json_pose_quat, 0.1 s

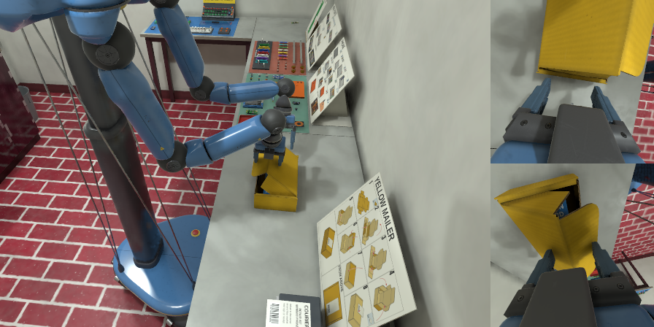R 451 -16 960, -5 31 -95, -100 2 6, 74. L 491 147 901, -1 -42 -91, -100 3 0, 80. Base. Camera 478 -954 1773, -9 74 -66, 99 11 0
{"right": {"position": [0.451, -0.016, 0.960], "rotation": [0.090, -0.687, 0.709, 0.131], "gripper": 0.074}, "left": {"position": [0.491, 0.147, 0.901], "rotation": [0.153, 0.681, -0.700, 0.149], "gripper": 0.080}, "base": [0.000, 0.000, 0.000]}

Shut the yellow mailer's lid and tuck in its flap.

{"right": {"rotation": [0.090, -0.687, 0.709, 0.132]}, "left": {"position": [0.491, 0.144, 0.897], "rotation": [0.153, 0.682, -0.699, 0.149]}}
